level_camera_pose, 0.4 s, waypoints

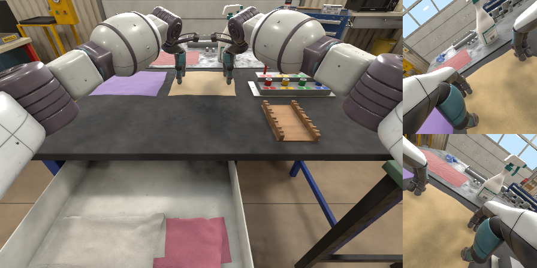R 119 342 809, 0 100 0, 1 0 100, 56, tips 21 20 153, 30 96 154, 6 96 155. L -94 343 812, 0 100 0, -1 0 -100, 55, tips 21 -20 153, 30 -96 155, 6 -96 154. Base. Head 0 40. Camera 1235, 0 64 77, 100 0 0
R530586452500600500501500600056t500500500i500500500m500500500 L477586453500600500499500400055t500500500i500500500m500500500 B500500500 E500500

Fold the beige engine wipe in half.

R530587452499600499501501600056m500499500 L477587453501600500499500400055 B499500500 E499500
